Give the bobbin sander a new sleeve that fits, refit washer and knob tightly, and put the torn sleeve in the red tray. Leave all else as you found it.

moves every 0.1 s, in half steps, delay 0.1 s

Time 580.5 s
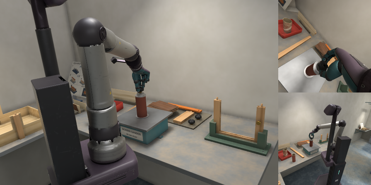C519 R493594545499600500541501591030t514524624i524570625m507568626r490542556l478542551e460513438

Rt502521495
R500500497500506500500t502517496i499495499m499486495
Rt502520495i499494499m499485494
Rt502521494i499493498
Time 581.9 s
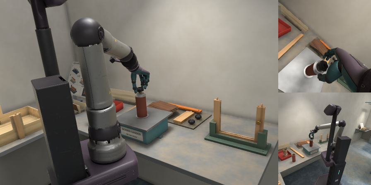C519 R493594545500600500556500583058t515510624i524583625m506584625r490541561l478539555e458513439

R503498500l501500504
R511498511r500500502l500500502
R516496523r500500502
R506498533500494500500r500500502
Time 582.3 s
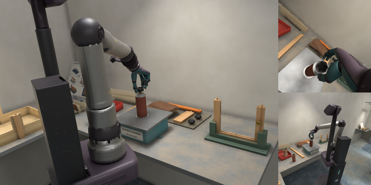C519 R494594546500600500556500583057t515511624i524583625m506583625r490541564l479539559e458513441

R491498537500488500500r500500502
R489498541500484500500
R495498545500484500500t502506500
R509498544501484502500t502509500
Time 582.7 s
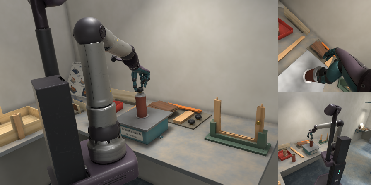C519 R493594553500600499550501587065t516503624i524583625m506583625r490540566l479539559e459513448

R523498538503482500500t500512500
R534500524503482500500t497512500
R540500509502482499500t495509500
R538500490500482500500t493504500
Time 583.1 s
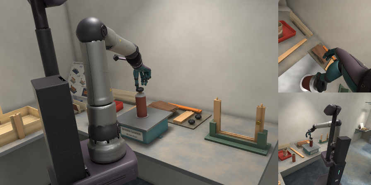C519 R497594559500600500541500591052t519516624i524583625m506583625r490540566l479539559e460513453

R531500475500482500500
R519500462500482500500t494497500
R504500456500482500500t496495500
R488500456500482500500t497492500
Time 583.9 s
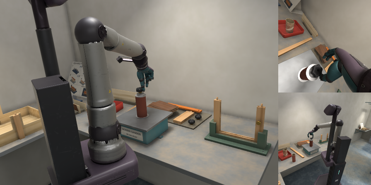C519 R497594549500600500522500598059t508509624i524583625m506583625r490540566l479539559e459513446

R453500512500484500500t508497500
R461500525501484502500t509501500
R473500537501484502500t508505500
R489500541501482502500t506508500
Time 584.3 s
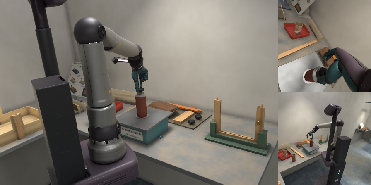C519 R490594552500600500513500599067t515501624i524583625m506583625r490540566l479539559e459513446

R502498542500482500500t502510500
R519498534500482500500t499511500
R529498523500482500500t495510501
R536500507500482500500t493507501
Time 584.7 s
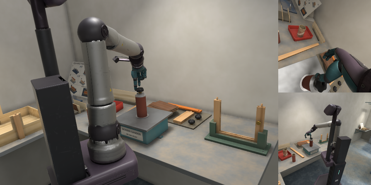C519 R491594559500600500502500600055t523513624i524583625m506583625r490540566l479539559e461513455

R535500490500482500500t491503500
R530500474500482500500t492499500
R522502460501482502500t493495500
R508502453501482502500t495492500
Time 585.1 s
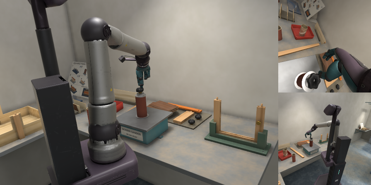C519 R496594558500600500493500600048t515520624i524583625m506583625r490540566l479539559e462513457

R493502449500482500500t498490500
R475500456500482500500t501489500
R464500465500484500500t503490500
R455500479500484500500t506493500
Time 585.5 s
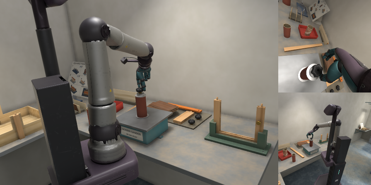C519 R494594550500600500482500598059t508509624i524583625m506583625r490540566l479539559e461513452

R451500493500484500500t508497501
R453500509498482501500t508501501
R459500522498482501500t508505501
R470500534500482500500t506508501
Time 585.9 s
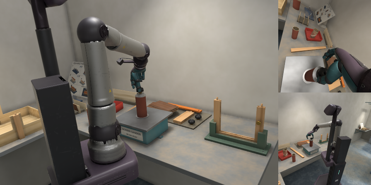C519 R487594551500600500472500596067t516501624i524583625m506583625r490540566l479539559e460513451

R485500540501482502500t503511501
R501500537501482502500t499512500
R516500533501482502500t495512500
R529500520500482500500
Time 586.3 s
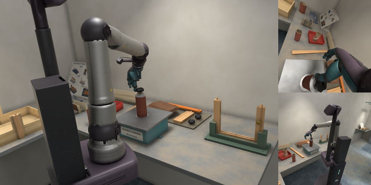C519 R486594557500600500463500593055t523513624i524583625m506583625r490540566l479539559e463513458

R537500504500482500500t491503500
R537500486500482500500t492499500
R533500471500482500500t492496500
R523500459500482500500t495493500
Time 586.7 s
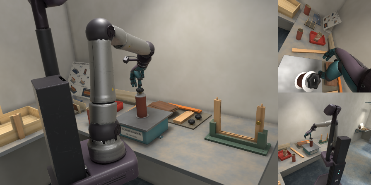C519 R491594557500600500454500589048t513521624i524583625m506583625r490540566l479539559e465514462

R511500453501482502500t498490500
R496500450501482502500t501489500
R480500452500482500500t504490500
R466500463500484500500t506492500
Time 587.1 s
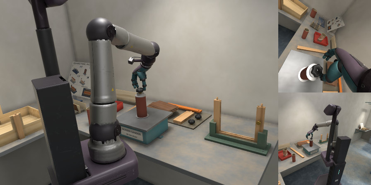C519 R492594550500600500445500583058t508510624i524583625m506583625r490540566l479539559e465514459

R456500476500484500500t508496500
R453500492500482500500t508499501
R451500506500482500500t507503501
R458500521498482501500t505506501
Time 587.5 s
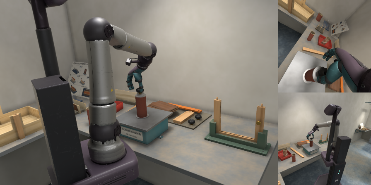C519 R486595548500600500437500578067t516501624i524583625m506583625r490540566l479539559e463513457

R468500530498482501500t502510500
R485500535500482500500t499512500
R500500536500482500500t495512500
R518500529500482500500t493508500
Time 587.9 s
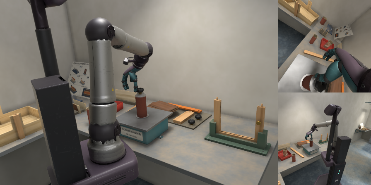C519 R481595553500600500430500571056t523512624i524583625m506583625r490540566l479539559e465514463

R531500516500482500500t491503500e515510544
R540500502501482502500t491499500
R540500486501482502500t492496500
R536502471500482500500t495493500
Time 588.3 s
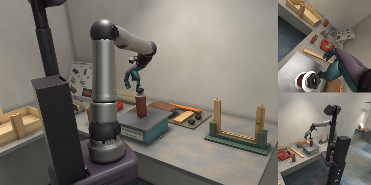C519 R486594555500600500423500563048t513520624i524583625m506583625r490540566l479539559e468516469

R529502459500484500500t498491501
R516500452500482500500t501489501
R500500449500482500500t504490501
R483500452500482500500t507492500
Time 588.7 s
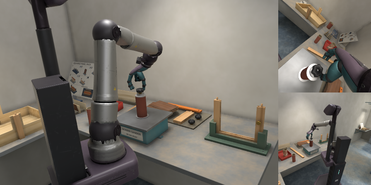C519 R490595550500600500417500556056t507512624i524583625m506583625r490540566l479539559e469516468

R473500460500484500500t508496500
R488498469t508500500
R506498475t507504501
R515498483t505505501
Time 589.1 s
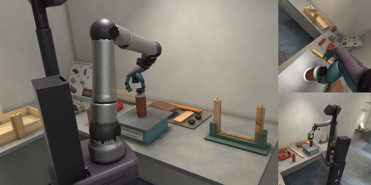C519 R488595544500600500413500549064t515505624i524583625m506583625r490540566l479539559e467515465

Rt501505500
Rt498503500
hold
Rt498501500
hold
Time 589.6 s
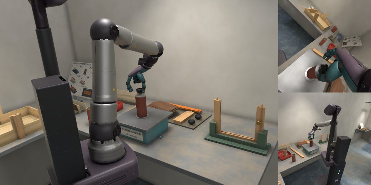C519 R489595543500600500413500549058t515510624i524583625m506583625r490540566l479539559e468515464

R508498501
R522498508t500501500i500498500m500499500
R524498511t500505500i500494500m500495500
R519500508
Rt500505500i500495500m500495500
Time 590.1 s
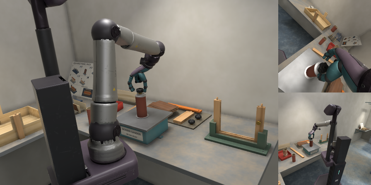C519 R492595544500600500413500549052t515513624i524579625m506581625r490540566l479539559e469515467

Rt500504500i500495500m500495500
Rt500504500m500495500
Rt500504500i500496500m500496500
Rt500504500i500496500m500496500
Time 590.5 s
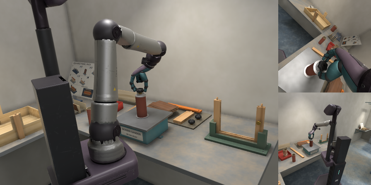C519 R493595545500600500413500549042t515517624i524574625m506575625r490540566l479539559e470515467

Rt500504500m500496500
Rt500504500i500496500m500496500
Rt500505500i500501500m500501500
Rt499505500m500501500
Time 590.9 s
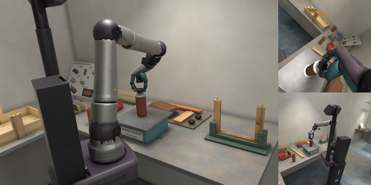C519 R493595545500600500413500549034t516522625i524571625m506571625r490540566l479539559e470515467

Rt500509498i499496500m500495499
Rt502523493i498487498m500486496r500500498l500501498
Rt504536485i498480494m499479492r500500497l501500497
R498498497500528500500t504539483i498480493m499479491l501501497
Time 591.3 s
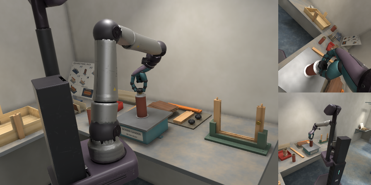C519 R493595545500600500413500549030t515525624i524570625m507571625r490541565l478539558e470516467

R499498498500572500500t505540482i498479493m499478491r500500497l501501498
R498498497500612500500r500500497l500500498
R498498497500632500500l500500498
R499498496502628499500r500500497l500500498
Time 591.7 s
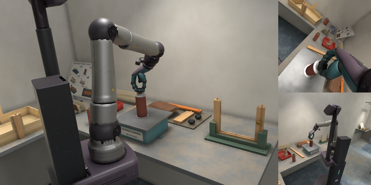C519 R493595545500600499433501574029t515525624i525569625m507570625r490541561l479540556e465514460

R499498496502614499500
R500498497502600499500r500501497l500501498
R500498497502590499500
R499498498502582499500
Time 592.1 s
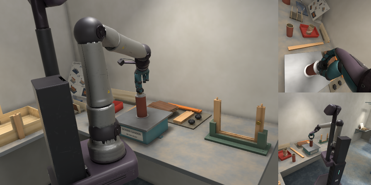C519 R493595545500600499495501600029t515526624i525569625m507570625r491541558l479540553e458513445

R499498498502578499500r499501499l500501499
R499498498502578499500
R499498498502580499500
R499498498500582500500r500501499l500500499
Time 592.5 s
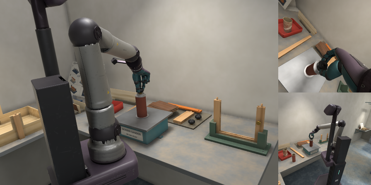C519 R493595544499600499546501589029t514526624i525569625m507570625r490542557l478542552e456513440

R502498499499584498500
R502498499499592498500
R502498499500608497500t509540482
R502498499500624497500
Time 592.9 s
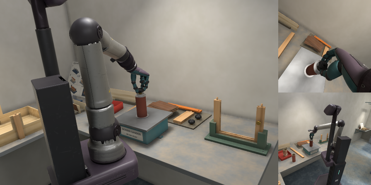C519 R493595545499600500578501562029t513526624i525568625m507571625r490543556l478542551e457513443

R503498498500636497500
R503498498498628497500
R503498498498590497500t515539482m499478491
Rt518539482i495482494
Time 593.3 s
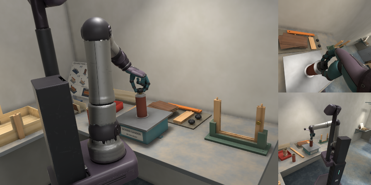C519 R493595545499600501600501496026t507527623i526566625m506569625r490543556l478542551e463513459

R502496493t520539482
Rt522540482
hold
Rt519537485m499481492
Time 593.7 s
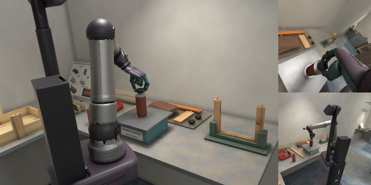C519 R493595545500600500597500477025t506527623i526566625m506569625r490543556l478542551e465514464

Rt510518496i497492498m499491497
Rt499500500i500501500m500501500
Rt499498500i500502500m500503500
Rt500497499i500504500m501505500
Rt504487499i500513500m500513500r500498502l500499501
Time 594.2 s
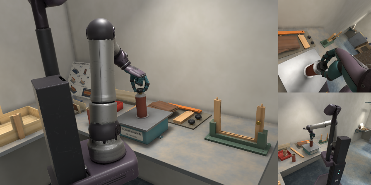C519 R493595544500600500597500476030t506524624i527568625m506570625r490543556l478542551e465514464

Rt508482500i499516500m500513500r500498506l501498505
Rt508487501i498511500m500508500r500500505l500499504
Rt505496501r500499503l500499503
Rr500500502l500500502
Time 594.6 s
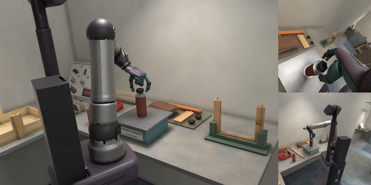C519 R493595544500600500597500476059t512509624i526583625m506583625r490541561l478540555e465514465

Rt501502500i499500500r500500502
R499486498500490500500r500500502l501500502
R500470497500476500500t500499500i499502500m500502500r500500502
R500454497500464500500t500486500i500514500m500514500r500500502l500500502
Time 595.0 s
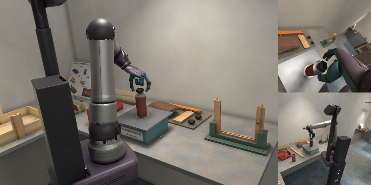C519 R493593545500600500598500480058t515510624i524583625m507583625r490541563l479540557e465514463

R500446497500458500500t500478499i500522499m500523500r500500502l500500502
R498442494500454500500i500518499
R496442488500452500500r500499501
R493446478500452500500i500502500
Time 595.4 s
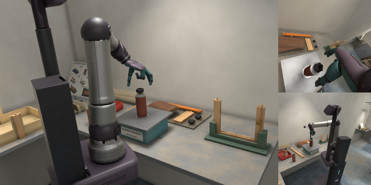C519 R493584544500600499600500506096t515489623i524605624m507605625r490541565l478540559e461513453

R490452467501454502500
R489460460503454500500
R487464454503454500500
R484470454502454499500
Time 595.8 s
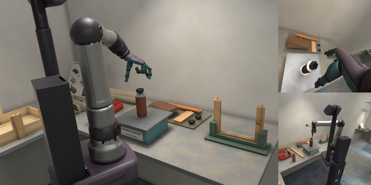C519 R491577539500600500595500533096t515488623i524605625m507606625r490540566l478540559e455513439

R485476456500458500500
R488484466500470500500
hold
R498496491500494500500
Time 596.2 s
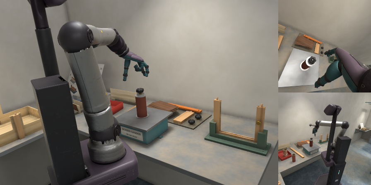C519 R489574533500600500586500550096t515488623i524605625m507606625r490540566l478540559e451515429

hold
hold
hold
hold
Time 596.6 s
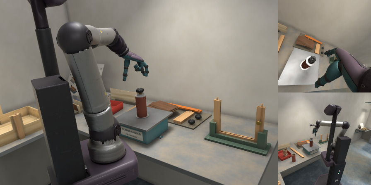C519 R489574533500600500586500551096t515488623i524605625m507606625r490540566l478540559e451515429

hold
hold
hold
hold
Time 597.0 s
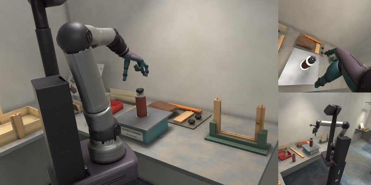C519 R489574533500600500586500551096t515488623i524605625m507606625r490540566l478540559e451515429

done
